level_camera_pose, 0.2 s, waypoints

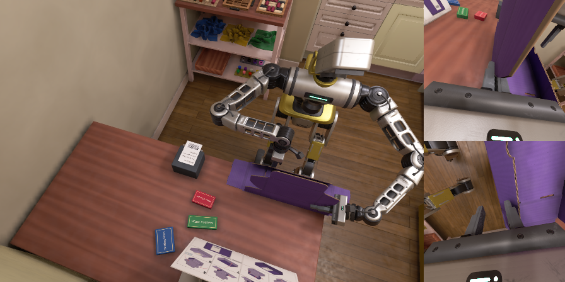R 259 1141 575, -1 100 -1, -34 -2 -94, 40. L 388 1129 362, -90 31 31, 32 -2 95, 3. Base. Camera 2059, -2 86 51, 100 3 0
R565785394499600499466498406040 L597782341410531531532498595003 B500500500

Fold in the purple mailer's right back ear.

R560775391499600498466498406015 L596783341410531531533499595000 B500500501
